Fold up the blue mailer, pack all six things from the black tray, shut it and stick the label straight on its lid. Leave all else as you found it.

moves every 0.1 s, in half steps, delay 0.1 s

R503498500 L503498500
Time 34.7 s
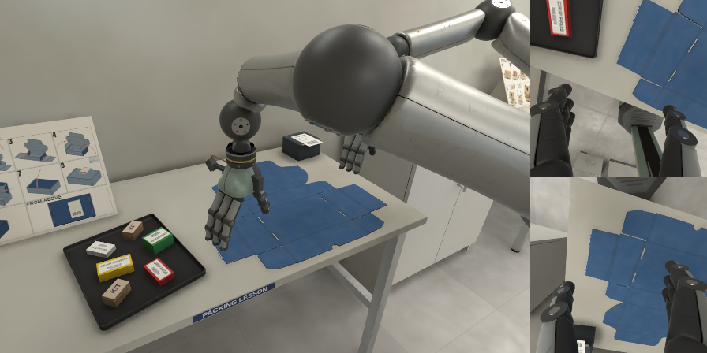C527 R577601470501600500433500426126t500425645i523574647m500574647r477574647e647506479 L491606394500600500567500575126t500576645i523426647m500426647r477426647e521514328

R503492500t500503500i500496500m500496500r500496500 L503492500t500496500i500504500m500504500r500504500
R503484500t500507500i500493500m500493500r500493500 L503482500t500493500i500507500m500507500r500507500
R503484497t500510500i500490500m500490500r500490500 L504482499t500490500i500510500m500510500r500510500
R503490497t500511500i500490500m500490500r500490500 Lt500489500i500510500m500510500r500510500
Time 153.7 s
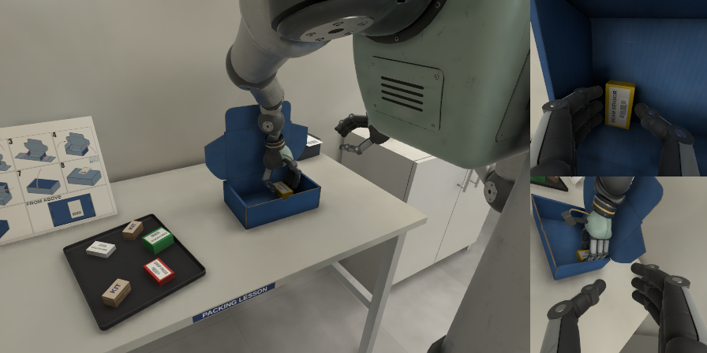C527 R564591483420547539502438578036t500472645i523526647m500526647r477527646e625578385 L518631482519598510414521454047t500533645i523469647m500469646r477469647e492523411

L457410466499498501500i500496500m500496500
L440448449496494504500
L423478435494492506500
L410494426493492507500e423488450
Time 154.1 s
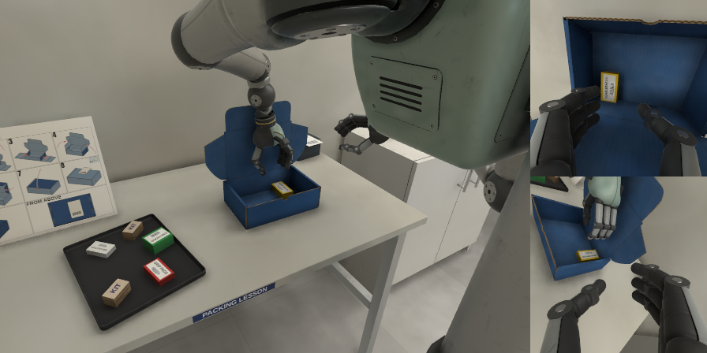C527 R564591483420547539502438578036t500472645i523526647m500526647r477527646e625578385 L506613473516598509415518451055t500537645i523465647m500465646r477464647e466514402

L410498426493492507500e432486449
L410500423493490507500e435490444
L412498424494490506500e440490444
L410498426494490506500
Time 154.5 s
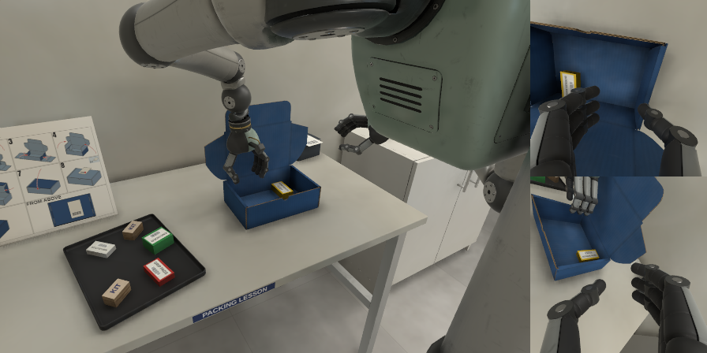C527 R564591483421547539502438578036t500472645i523526647m500526647r477527646e625578385 L488612459510599506417512446055t500538645i523465647m500465646r477464647e454512392

L412500424493490507500
L418502421494490509500
L419502417494492509500
L429504413494492506500
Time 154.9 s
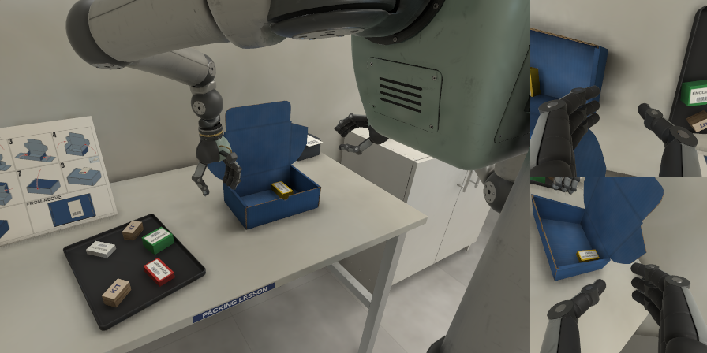C527 R564591483421547539502438578036t500472645i523526647m500526647r477527646e625578385 L467612440504600502421504438055t500538645i523465647m500465646r477464647e439509374

L439506408494492506500e466492432
L446508398494494506500e467488425
L456508397497494506500
L458512391497494506500
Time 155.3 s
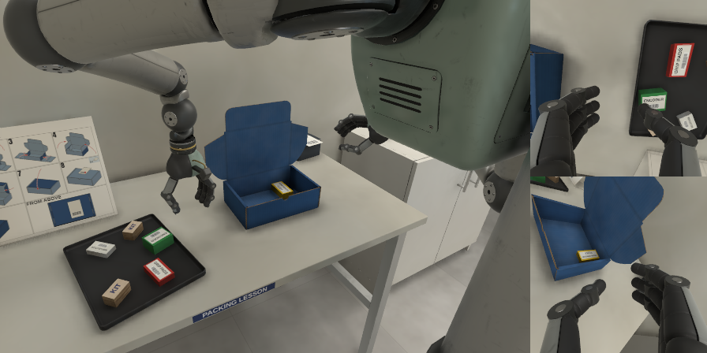C527 R564591483421547539502438578036t500472645i523526647m500526647r477527646e625578385 L453614419500600499425499434055t500538645i523465647m500465646r477464647e432507356

L461512391496494504500
L461512391496494504500
L463512398496494504500
L480506438
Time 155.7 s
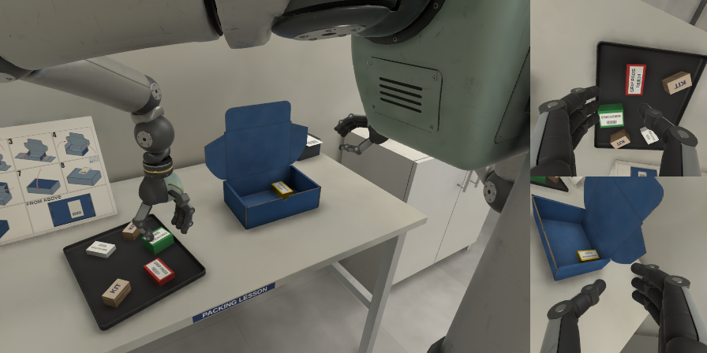C527 R564591483421547539502438578036t500472645i523526647m500526647r477527646e625578385 L445617398496600496428495431055t500538645i523465647m500465646r477464647e429506341

L497500480
hold
hold
hold
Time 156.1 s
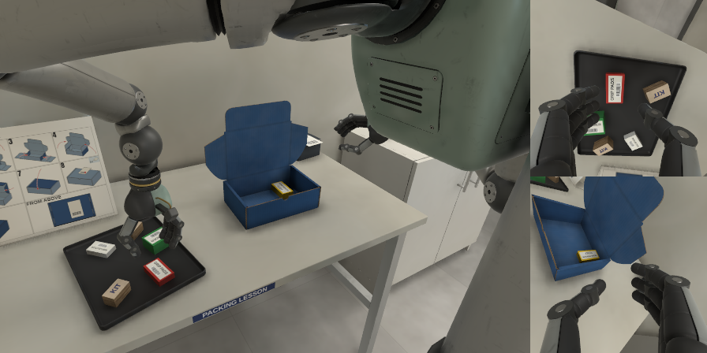C527 R564591483421547539502438578036t500472645i523526647m500526647r477527646e625578385 L442618390496600495429494430055t500538645i523465647m500465646r477464647e428506334

hold
L504528501500498500500t500499500i500501500m500501500r500501500
L509558506500494500500t500498500i500502500r500502500e506524531
L510564504i500501500r500501500
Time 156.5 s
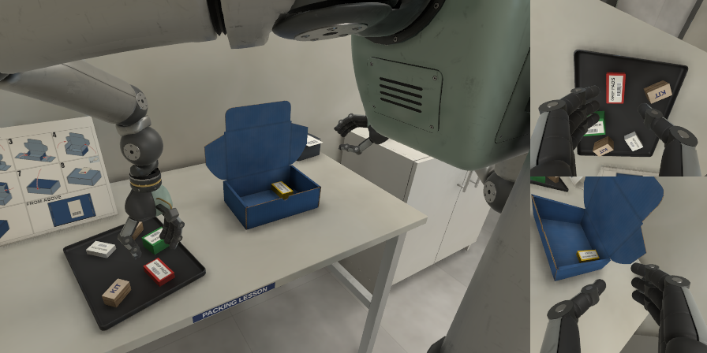C527 R564591482421547539502438578036t500472645i523526647m500526647r477527646e625578385 L442620390496600495429494430055t500538645i523465647m500465646r477464647e428507335

L507554504501498501500t500494500i500503500m500503500r500503500
L504548499501498501500t500499500i500501500m500500501r500501500
L503540500t500496500i500503500m500502500r500503500
L501522499t500501500i500501500m500501500r500501500
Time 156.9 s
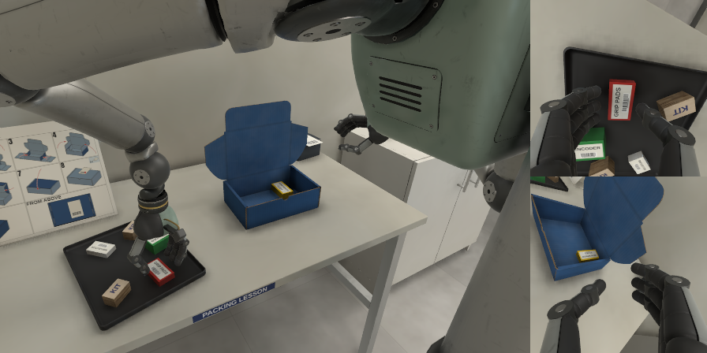C527 R563591483421547539502438578036t500472645i523526647m500526647r477527646e625578385 L443633391496600495431493428050t500534645i523467647m500466647r477466647e430513340

hold
L501498499t500501500i500499500
Lt500498500i500502500m500502500r500502500
Lt500494500i500505500m500505500r500506500
Lt500491500i500509500m500508500r500509500
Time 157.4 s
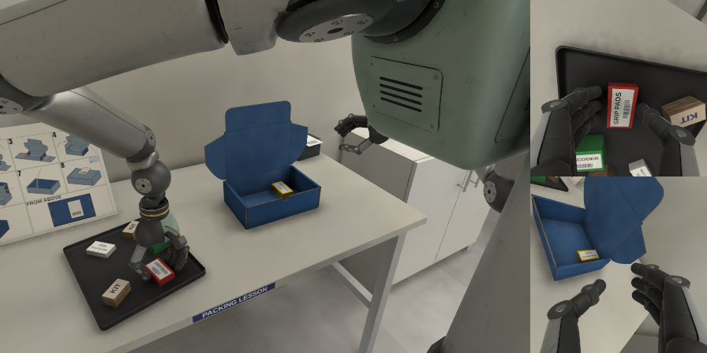C527 R564591483421547539502438578036t500472645i523526647m500526647r477527646e625578385 L443636391496600495431494428050t500534645i523468647m500467647r477467647e431515341

Lt500495500i500505500m500505500r500506500
Lt500495500i500505500m500505500r500506500
Lt500499500i500501500m500502500r500501500
Lt500494499i500503499m500502499r500503499
Lt500489497i500505499m500504499r500505498
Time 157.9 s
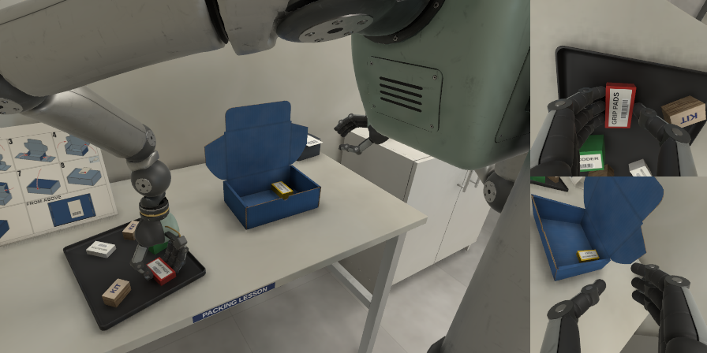C527 R564591483421547539502438578036t500472645i523526647m500526647r477527646e625578385 L443636391496600495431494428038t500529645i523474647m500474647r477474647e431515341

Lt500486496i500507498m500506498r500507498
hold
Lt500487496i500508498m500507498r500508498
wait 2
L503460500
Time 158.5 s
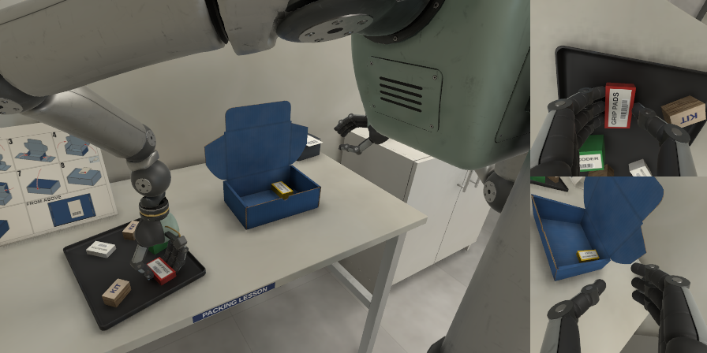C527 R564591483421547539502438578036t500472645i523526647m500526647r477527646e625578385 L443636391496600495431494428035t500527645i523474647m500474646r477475647e431515341

L503424503
L507420516499504501500
L516436535497508503500e497476534
L527454569496514504500
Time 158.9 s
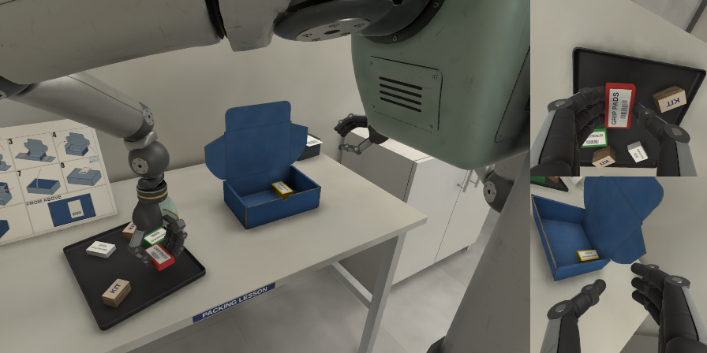C527 R564591482421547539502438578036t500472645i523526647m500526647r477527646e625578385 L444623394495600495430493429035t500527645i523474647m500474646r477475647e429508341

L536468597493520507500
L542476609492522509500
L544476611494522509500e543496630
L549478604494522509500e553480628
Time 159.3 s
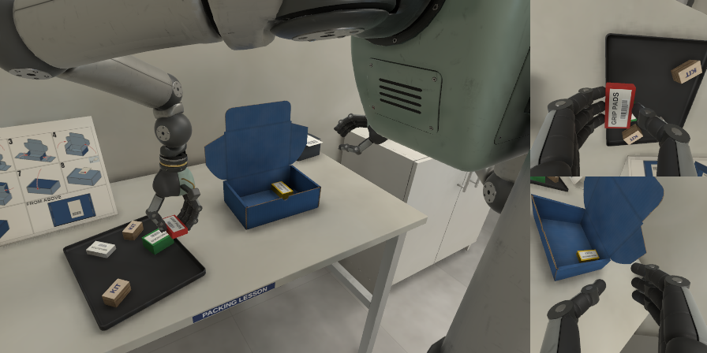C527 R563591483421547539502438578036t500472645i523526647m500526647r477527646e625578385 L451616415489599492420486441035t500527645i523474647m500474646r477475647e435508366

L553480603494520509500e567466634
L557484596496514507500e571478613
L564488592499510504500e574498593
L575494589e581508586
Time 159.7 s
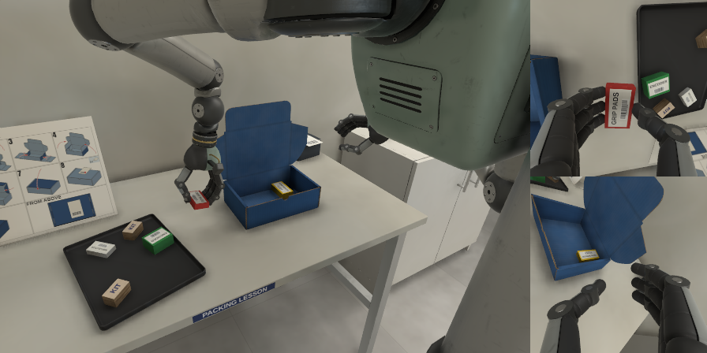C527 R564591483421547539502438578036t500472645i523526647m500526647r477527646e625578385 L463613437483598490414480452035t500527645i523474647m500474646r477475647e450504391

L581496583e585512576
L585496582e597514576
L585498579
L584502577501502501500
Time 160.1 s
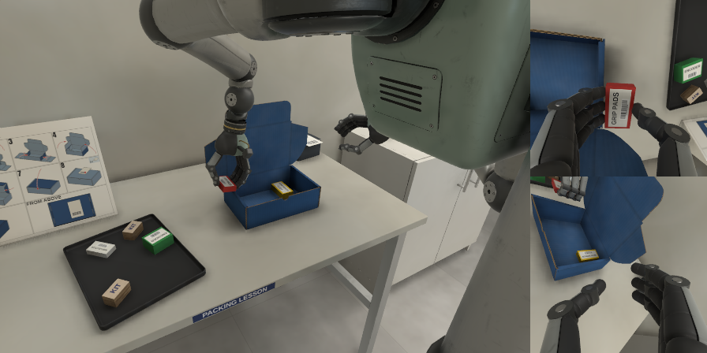C527 R564591483421547539502438578036t500472645i523526647m500526647r477527646e625578385 L479612454483598490414480454035t500527645i523474647m500474646r477475647e465505404

L574508570e623512557
L546532545e602522533
L517554523
L494578500
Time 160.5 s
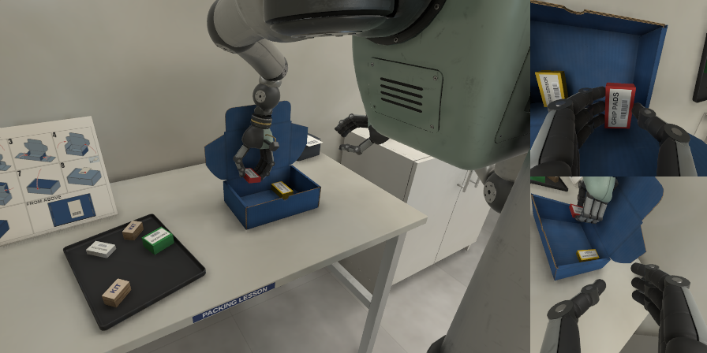C527 R564591483421547539502438578036t500472645i523526647m500526647r477527646e625578385 L494616469482598490414479454035t500527645i523474647m500474646r477475647e490509415

L483584489
L483568489
L491540494t500490498i500506499m500505500r500506499
L499516496t500497500i500502500m500502500r500502500
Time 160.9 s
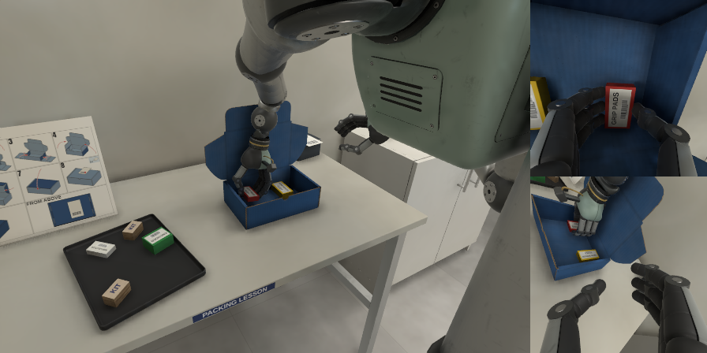C527 R564591483421547539502438578036t500472645i523526647m500526647r477527646e625578385 L492634469482598490413479454035t500527645i523474647m500474646r477475647e505525413

L500502494t500501500i500499500m500499500r500499500
hold
Li500499500r500499500
Lt500501500i500499500m500499500r500499500
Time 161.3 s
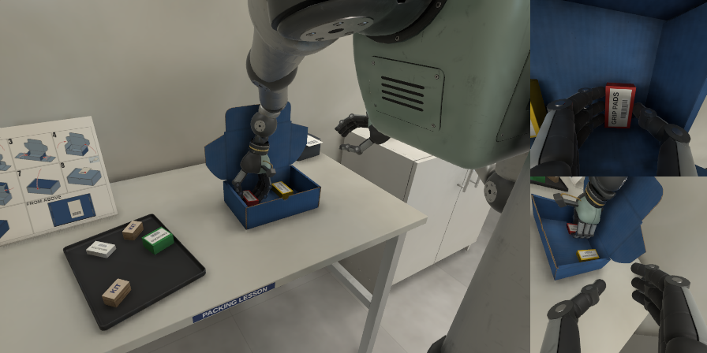C527 R564591483421547539502438578036t500472645i523526647m500526647r477527646e625578385 L492635469482598490413479454039t500529645i523473647m500473647r477473647e505525412

Lt500503500i500497500m500497500r500497500
hold
Li500497500r500497500
hold
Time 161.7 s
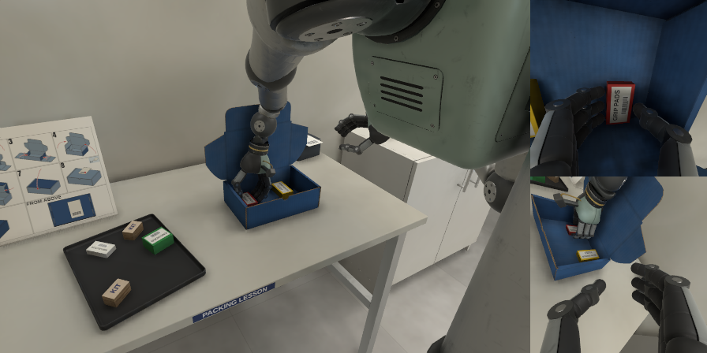C527 R564591483421547539502438578036t500472645i523526647m500526647r477527646e625578385 L492635469482598490413479454042t500531645i523471647m500471647r477471647e505525412

L500492494m500499500
L507456499
L514416503m500499500
L507402499500502500500
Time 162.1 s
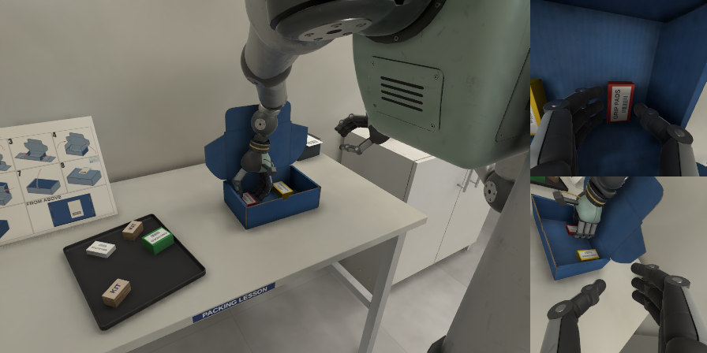C527 R564591483421547539502438578036t500472645i523526647m500526647r477527646e625578385 L493629470482598491413479454044t500532645i523469647m500470647r477469647e496517414

L497408486499504499500e432430498
L470436462499512496500e408442479
L439472437499520493500e384462455
L418492418500524492500e374472437
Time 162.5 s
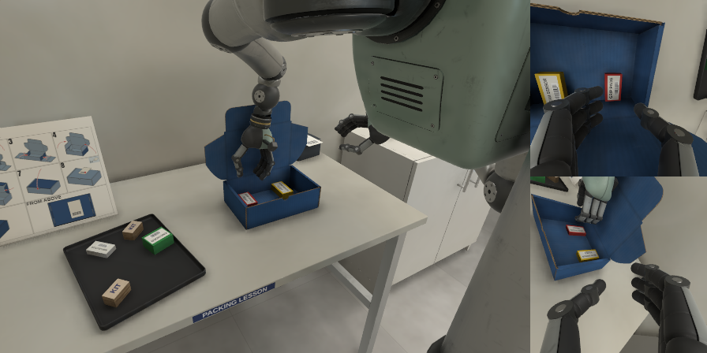C527 R564591483420546539502438578036t500472645i523526647m500526647r477527646e625578385 L491613467482598492411480458045t500532645i523469647m500469647r477469647e482506412

L413498414500526492500e385478429
L415500413500526492500e399478426
L417502413500526492500
L422500411501524493500
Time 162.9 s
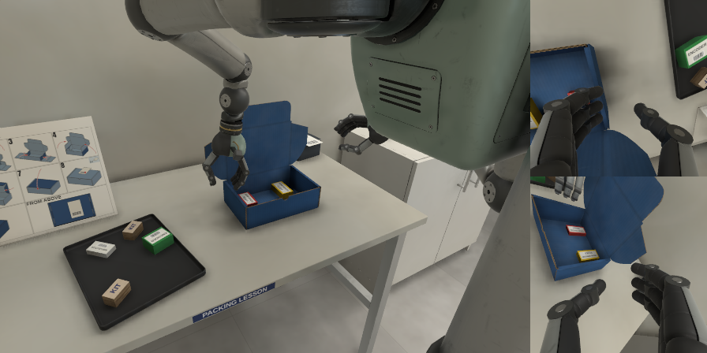C527 R564591483421547539502438578036t500472645i523526647m500526647r477527646e625578385 L473612449487599495404486476045t500532645i523469647m500469647r477469647e456501397

L423502407500524494500
L429504401500522494500
L434504401500520494500
L440506396500518494500
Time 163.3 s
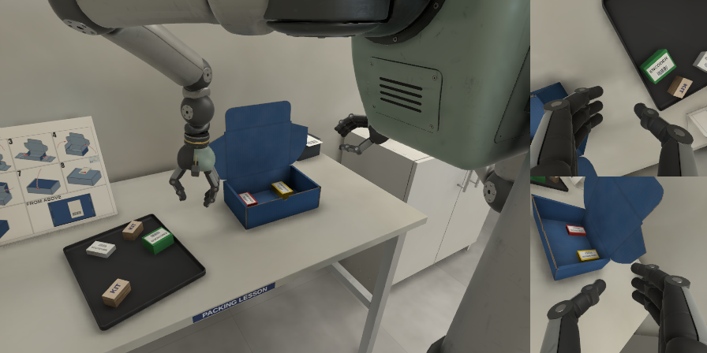C527 R564591483421547539502438578036t500472645i523526647m500526647r477527646e625578385 L456613429491600498401490494045t500532645i523469647m500469647r477469647e439497376

L444506397500518494500
L446506396500518494500e468506387
L444506394500520494500e475508380
L444508394500520494500e485506381
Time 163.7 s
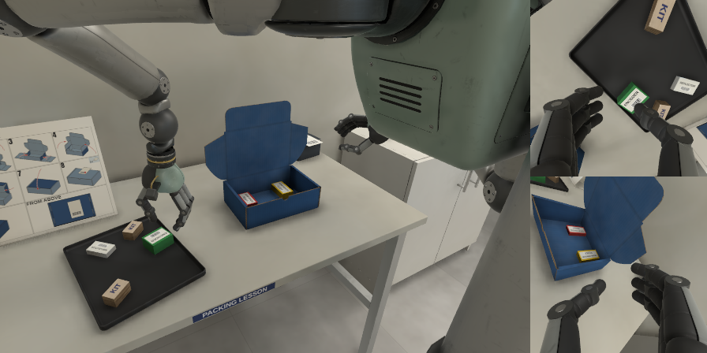C527 R564591483421547539502438578036t500472645i523526647m500526647r477527646e625578385 L443614406495600499400495508045t500532645i523469647m500469647r477469647e429497351

L446506398500518494500e495506391
L446506396500518494500e502500395
L446506396501518496500
L464504428500514497500
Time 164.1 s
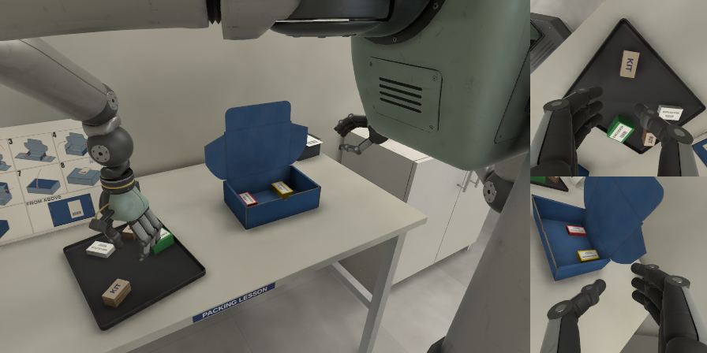C527 R563591483421547539502438578036t500472645i523526647m500526647r477527646e625578385 L430616383499600500403499523045t500532645i523469647m500469647r477469647e427497326

L489500469
L500498497
hold
hold
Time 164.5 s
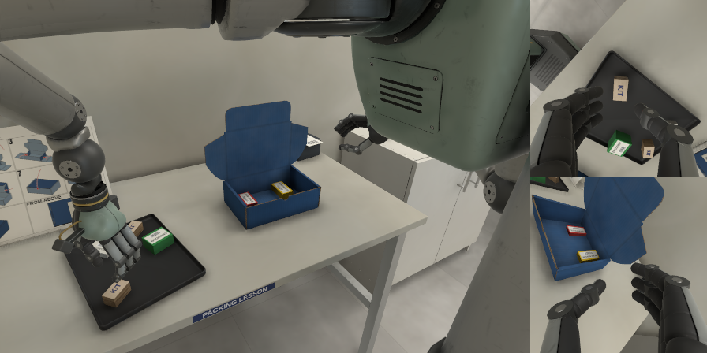C527 R564591483421547539502438578036t500472645i523526647m500526647r477527646e625578385 L425617374501600500404501529045t500532645i523469647m500469647r477469647e429497317

hold
L501528499i500501500m500501500r500501500
L501558501t500498500i500502500m500502500r500502500
L501562504m500501500
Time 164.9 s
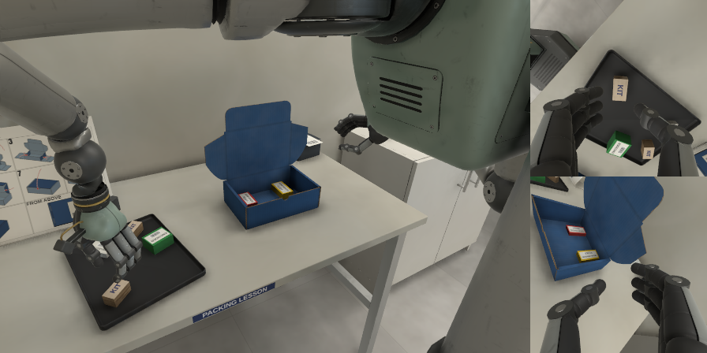C527 R564591482421547539502438578036t500472645i523526647m500526647r477527646e625578385 L425622374501600500404501529045t500532645i523469647m500470647r477470647e428499321

L501554504t500494499i500503499m500503500r500503499
L503546500t500499500i500501500m500501500r500501500e503530514
L504540499i500501500m500501500r500501500e503528514
L503522497501498501500
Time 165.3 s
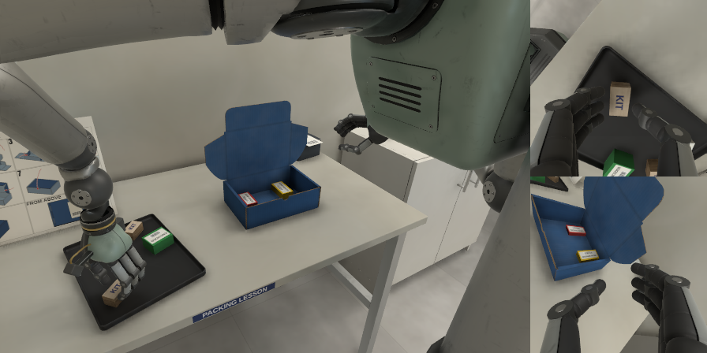C527 R563591483421547539502438578036t500472645i523526647m500526647r477527646e625578385 L425634375501600499404501528039t500529645i523472646m500472647r477472647e428506326

hold
L503498500
Lt500498500i500502500m500502500r500502500
Lt500495500i500505500m500505500r500505500
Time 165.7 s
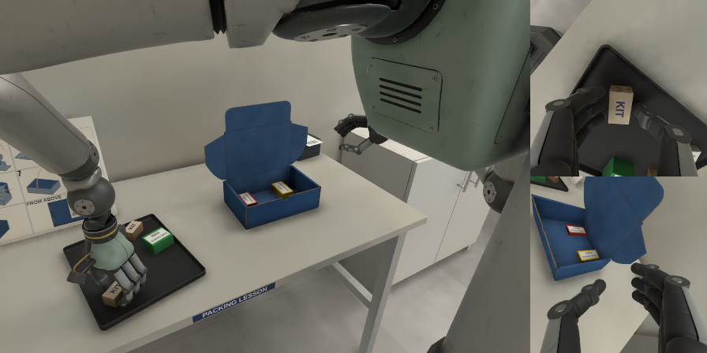C527 R564591483421547539502438578036t500472645i523526647m500526647r477527646e625578385 L425636375500600500404500528040t500529645i523472647m500472647r477472647e428506326

Lt500492500i500508500m500508500r500509500
Lt500495500i500505500r500505500
Lt500495500i500505500m500505500r500505500
Lt500501500i500505500m500505500r500505500
